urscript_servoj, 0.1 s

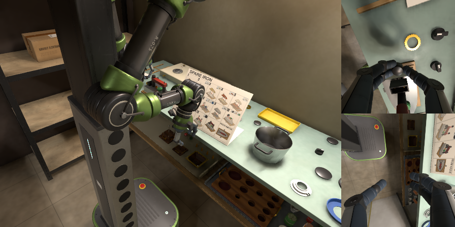R joints -3 -48 130 0 -104 1, 161 -216 164, 31 1 -95, 95 4 31, 49, tips 0 -34 146, 12 32 147, -12 32 147. L joints 41 10 73 38 -65 111, 480 488 96, 0 -1 -100, 95 -30 0, 15, tips 0 18 144, 12 -12 145, -12 -16 147. Torso joints 839. Base. Camera -364 -641 775, 57 58 -59, 73 -68 4
servoj([-0.0513, -0.8417, 2.2748, 0.0034, -1.8180, 0.0122]) # right
rq_move(155) # right
set_thumb([0.000, -0.034, 0.146]) # right
set_index([0.012, 0.032, 0.147]) # right
set_middle([-0.012, 0.032, 0.147]) # right
servoj([0.7186, 0.1824, 1.2663, 0.6581, -1.1355, 1.9310]) # left
rq_move(225) # left
set_thumb([0.000, 0.018, 0.144]) # left
set_index([0.012, -0.012, 0.145]) # left
set_middle([-0.012, -0.016, 0.147]) # left
set_torso([0.839])
set_base([0.000, 0.000, 0.0000])

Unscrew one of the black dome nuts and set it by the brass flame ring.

set_index([0.012, 0.033, 0.147]) # right
set_middle([-0.012, 0.033, 0.147]) # right
servoj([0.7328, 0.2504, 1.0168, 0.7242, -1.0048, 1.7751]) # left
rq_move(255) # left
set_thumb([0.000, 0.008, 0.141]) # left
set_index([0.012, -0.009, 0.144]) # left
set_middle([-0.012, -0.001, 0.141]) # left
